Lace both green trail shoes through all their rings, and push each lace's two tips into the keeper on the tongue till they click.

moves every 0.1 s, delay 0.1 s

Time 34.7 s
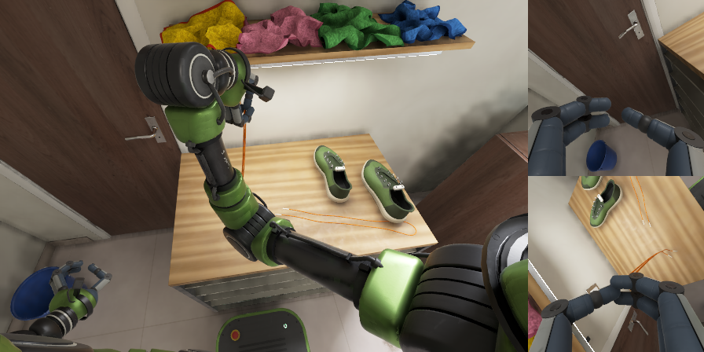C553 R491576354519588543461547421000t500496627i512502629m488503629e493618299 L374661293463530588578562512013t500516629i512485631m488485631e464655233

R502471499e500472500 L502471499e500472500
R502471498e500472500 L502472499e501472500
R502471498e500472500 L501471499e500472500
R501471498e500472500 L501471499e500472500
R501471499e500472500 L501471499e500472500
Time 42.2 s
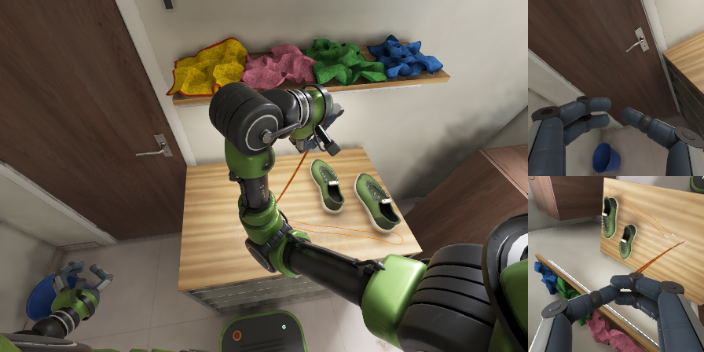C553 R532580337542580543425558467000t500496627i512502629m488503629e505629296 L374662293463530588578562512013t500516629i512485631m488485631e464654233

R548506479501519486500
R542506481499517482500
R538507484497515480500
R532508486495512479500
R528509488493510479500
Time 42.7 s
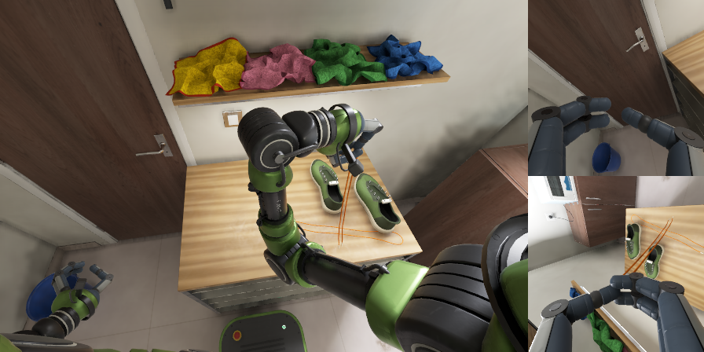C553 R550582329567568530433573485000t500496627i512502629m488503629e516638292 L374662293463530588578562512013t500516629i512485631m488485631e464654233

R523509490491507479500
R518510492490505480500
R513511494490503482500
R508512496491502485500
R499515496491499490500
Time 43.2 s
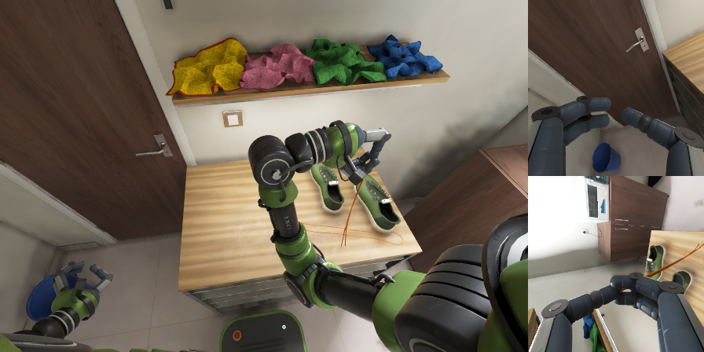C553 R558586326586549516454587480000t500496627i512502629m488503629e528648281 L374662293463530588578562512013t500516629i512485631m488485631e464654233

R490519496492497493500
R482523495491495497500
R477525495491495499500
R475527495491496500500
R475528495491496500500
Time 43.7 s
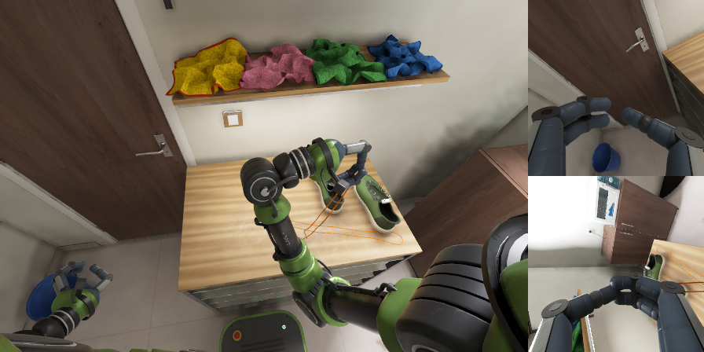C553 R553594325589544515463587467000t500496627i512502629m488503629e533652272 L374662294463530588578562512013t500516629i512485631m488485631e464654233

R474530495490492502500
R472532493490487504500
R468534492489480508500
R465537491487474512500
R464539491485472512500
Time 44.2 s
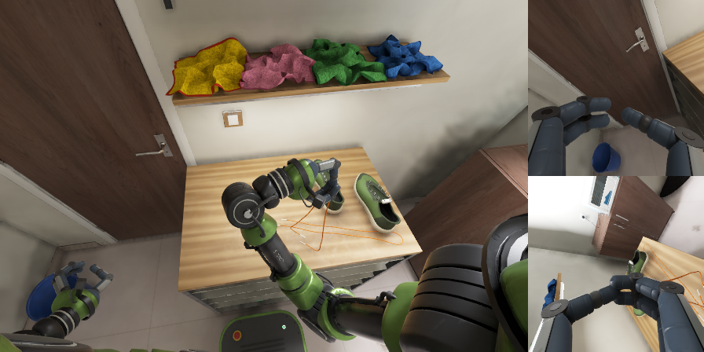C553 R541607323583550523466579449000t500496627i512502629m488503629e536654264 L374662294463530588578562512013t500516629i512485631m488485631e464654233

R463540491484472510500
R462541491484475507500
R461541492485478504500
R460542492487480503500
R460543492488482503500
